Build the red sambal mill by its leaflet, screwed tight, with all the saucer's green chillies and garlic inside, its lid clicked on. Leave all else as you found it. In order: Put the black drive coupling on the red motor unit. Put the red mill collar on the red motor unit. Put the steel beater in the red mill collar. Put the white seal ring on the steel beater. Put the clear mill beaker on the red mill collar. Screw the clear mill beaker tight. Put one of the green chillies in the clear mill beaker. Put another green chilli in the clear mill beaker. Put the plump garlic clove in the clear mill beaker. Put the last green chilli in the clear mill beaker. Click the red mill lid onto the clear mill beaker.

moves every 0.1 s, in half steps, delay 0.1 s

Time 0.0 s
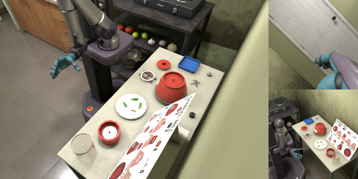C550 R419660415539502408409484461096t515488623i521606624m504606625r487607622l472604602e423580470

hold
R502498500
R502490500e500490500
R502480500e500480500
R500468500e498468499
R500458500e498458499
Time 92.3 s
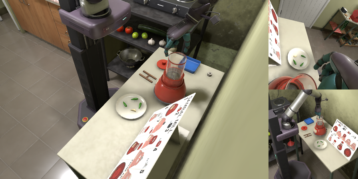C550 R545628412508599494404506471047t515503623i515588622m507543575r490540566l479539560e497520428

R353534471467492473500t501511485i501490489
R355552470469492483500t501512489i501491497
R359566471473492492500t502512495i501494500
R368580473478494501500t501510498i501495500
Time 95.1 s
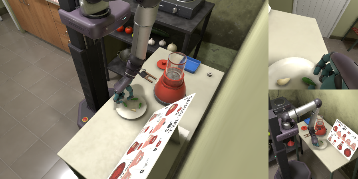C550 R490696395514595473412500453013t517527606i518567607m507543574r490541566l478539560e513562406

R502530491
hold
R500508498
hold
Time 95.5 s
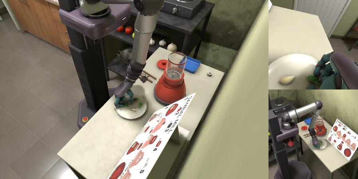C550 R491701393514595473412500453013t517527606i518567607m507543574r490541566l478539560e513568405

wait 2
R498502500500500498500t500505500i500495500
R498504499
Ri500495500
Ri500495500
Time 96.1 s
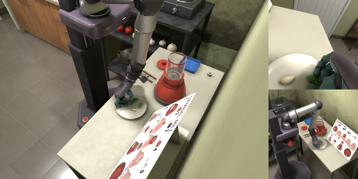C550 R491701393514595473412500453007t517531606i518563608m507543574r490540566l478539560e513568405

Ri501495500
Rt500498500i501495500
Rt500496500i501495500
Ri500495500
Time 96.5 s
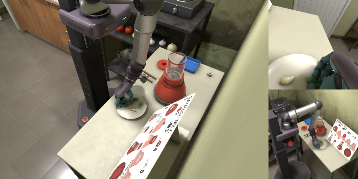C550 R490701393514595473412500453004t517531606i519557608m507543574r490540565l478539560e513568405

Ri500495500
Rt500500501i499500500
Rt500504500i500499499m500500499r500500499l500500499
Rt500505499i500498498m500500497r500500497l501500497
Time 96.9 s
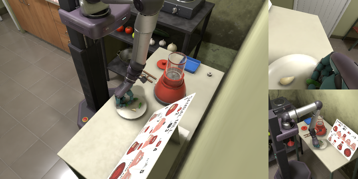C550 R490701393514595473412500453005t518529606i519554608m507543574r490540565l478539560e513568405

Ri501497498
Rt500503499i501496498m500500497r500500497
Rm500500497r500500497l500500498
Rm500500497l500500498
Rm500500497r500500497l500500498
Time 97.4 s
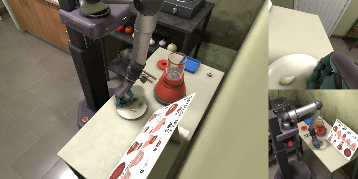C550 R491702393515595473412500453001t518533606i519554607m507544570r490540562l479539556e513568405

R496498501500498500500i500496499m500500497r500501498l501501498
R498470500500494500500
R500432500502486501500m500500497r500501499l500501498
R509388502503472503500t500501499m500501498r499501499
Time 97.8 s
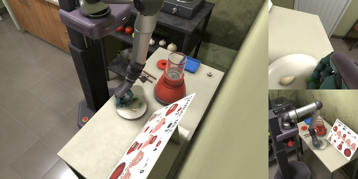C550 R491701393515595473412500453001t518533606i519554608m507544567r490541559l479540554e513568405

R520356507503460505500t500499500i501497498m500501500
R536342514503448505500r500501501l500500501
R552340518505442505500m500500502
R570346518505436505500t499501499r500500502l500500502
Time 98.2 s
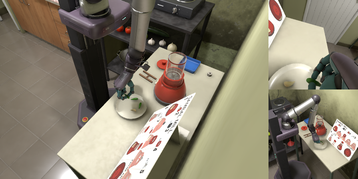C550 R493682394517596477422500438002t518532606i519554608m507545566r490542558l478541553e510547412

R586354514503434503500t499503499i500496498
R600364514502432501500t500503499r499500500
R612372518502432500500m500500499r500500499l501500499
R617380531501430498500t500501499i501496498
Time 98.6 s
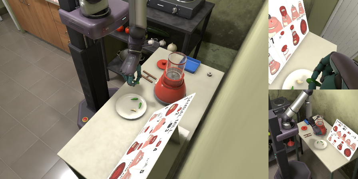C550 R506659396521597487448500415001t518533606i519554608m507544567r490542560l478541554e501522428

R620386542501430496500m499500500l501500500
R621394557500430494500
R625404564500432492500m500500502r500500501
R636424565498436492500
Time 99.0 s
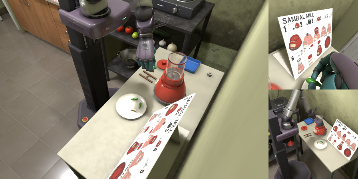C550 R525641402526597496482501402001t518533606i519554608m506544566r490542559l479541554e488508444

R638452558498442492500
R609502541498456492500
R572544525500472494500
R534550512501486496500
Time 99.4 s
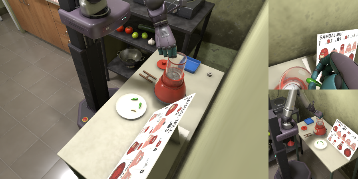C550 R545632412529596504514500401001t518533606i519554608m507544568r490542560l479541554e485506449

R514536505i501495497m500500499
Ri501496498
hold
Rm500500501
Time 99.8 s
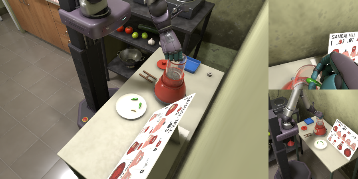C550 R550638413530595506520500402001t518533606i519553608m507544568r490542560l479541554e492510444

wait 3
R496498499
hold
hold
R496498499t500500499i500498499
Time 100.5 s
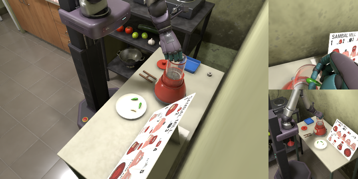C550 R550639413531595506520500402001t518533606i520553609m507544568r490542560l479541554e492510444

R496496499t500499500i500499500
Rt500498500i500502500
Rt500496501i500505500
Rt499493501i499512499m500500502r500500501l500499501
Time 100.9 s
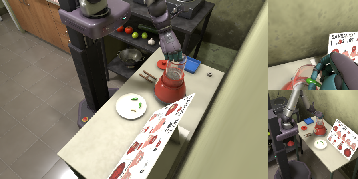C550 R550638413531595506520500402003t518531606i520555609m507544568r490542560l479541554e492510444

Rt499496500i498510499m500499504r500499503
Rt500501499i499506499m500499504r500498503l500500503
Rt500504499i499501500m500500504r500498503
Rr500500502l500500503
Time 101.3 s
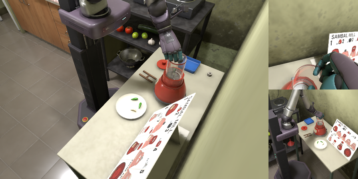C550 R550638413531595506520500402012t517528607i518565608m507543572r490540563l479540556e492510444

Rr500500502
hold
Rr500500501
Rl501499501
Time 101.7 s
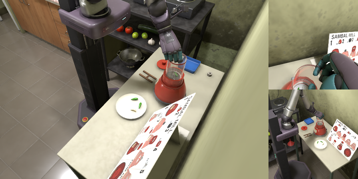C550 R550638413531595506520500402009t517530606i518565608m507544574r490540565l478540559e492510444

R498498499498500500500t500497500i499502500
R493484487490496500500r500500501
R484468469482492500500
R468464444467486500500i500501500e473492492
R452470423455480501500e477500473
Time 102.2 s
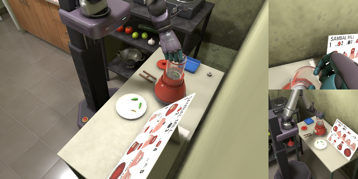C550 R549637411530595503522496402013t517527606i517566608m507544574r490540566l479539560e491509445

R439488410450474504500
R436504407448470507500
R430524410451466510500
R428542417455462511500
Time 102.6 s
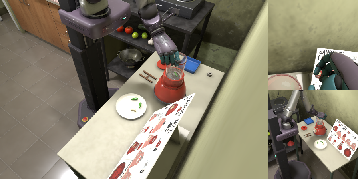C550 R541634398529594483533474409013t517527606i517567608m507544574r490540566l479539560e488510439

R420566435463456515500
R413588458469452518500
R407606490477450522500
R406618519482450525500
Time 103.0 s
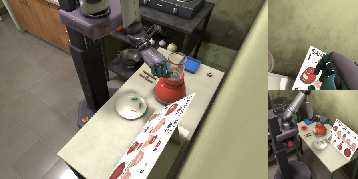C550 R530642385526591469554459427013t517527606i517567608m507544574r490540566l479539560e490519423

R408624543487452530500
R414626559488456534500
R428632559487460540500
R445638551482462546500
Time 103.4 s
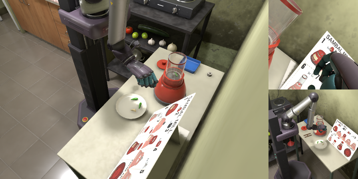C550 R515661389521592467577464447013t517527606i517567608m507544574r490540566l479539560e495537407

R465638535480466550500
R481630523480472550500
R491594513485482539500
hold
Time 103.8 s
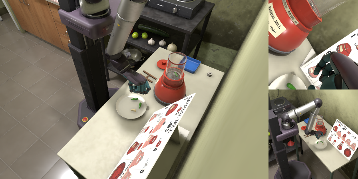C550 R508682395504592460592481466013t517527606i517567608m507544574r490540566l479539560e507558403

R497520503497496511500
R497506503
hold
hold
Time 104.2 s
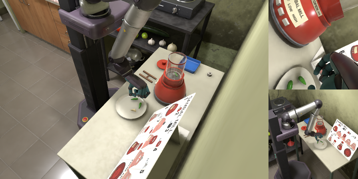C550 R507689396497590457595489470013t517527606i517567608m507544574r490540566l479539560e512564405

hold
hold
hold
R500498500
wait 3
R506524490i500499499
R512548481t500503500i500497499m500500499r500501499l500500499
